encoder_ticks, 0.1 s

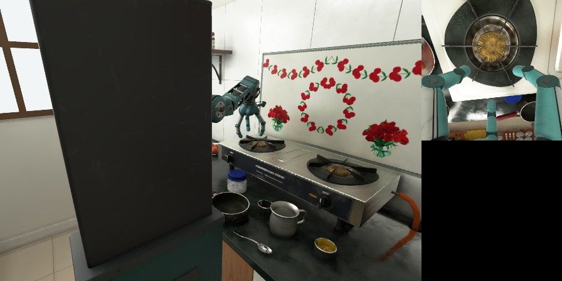R joints 76 72 39 23 -74 140, 281 -645 225, -2 -12 -99, -80 59 -6, 90, tips 0 -53 153, 46 26 153, -47 27 152. Torso joints 623. Base. Camera -434 101 503, 78 -56 -30, -58 -81 0
2908,2870,2495,2306,1211,3640,90,0,-53,153,46,26,153,-47,27,152,623,0,0,2048

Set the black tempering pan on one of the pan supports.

2908,2874,2489,2305,1212,3640,90,0,-53,153,46,27,153,-47,27,152,623,0,0,2048
